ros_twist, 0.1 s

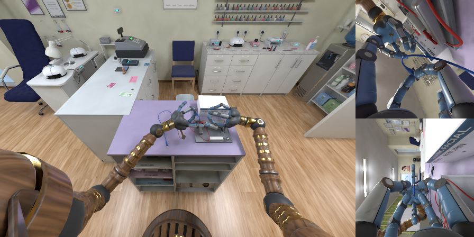R 744 -99 126, 19 98 1, -69 14 -71, 35, tips 0 -27 178, 27 0 179, 0 27 179, -27 0 179. L 723 1 130, 68 -73 -1, 2 4 -100, 3, tips 0 11 163, 120 0 175, 0 -11 163, -119 0 175. Base. Camera 115 13 701, 68 12 -72, 17 -98 0

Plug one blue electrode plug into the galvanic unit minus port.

right_twist: {linear: {x: 0.045, y: 0.051, z: 0.006}, angular: {x: 0.00, y: 0.00, z: 0.00}}
right_gripper: {position: 0.036}
right_thumb: {thumb_x: 0.000, thumb_y: 0.000, thumb_z: 0.000}
right_index: {index_x: 0.000, index_y: 0.000, index_z: 0.000}
right_middle: {middle_x: 0.000, middle_y: 0.000, middle_z: 0.000}
right_ring: {ring_x: 0.000, ring_y: 0.000, ring_z: 0.000}
left_twist: {linear: {x: 0.033, y: -0.024, z: -0.002}, angular: {x: 0.00, y: 0.00, z: 0.09}}
left_gripper: {position: 0.000}
left_thumb: {thumb_x: 0.000, thumb_y: 0.000, thumb_z: 0.000}
left_index: {index_x: -0.010, index_y: 0.000, index_z: 0.006}
left_middle: {middle_x: 0.000, middle_y: 0.000, middle_z: 0.000}
left_ring: {ring_x: 0.010, ring_y: 0.000, ring_z: 0.010}
cmd_vel: {linear: {x: 0.000, y: 0.000}, angular: {z: 0.00}}
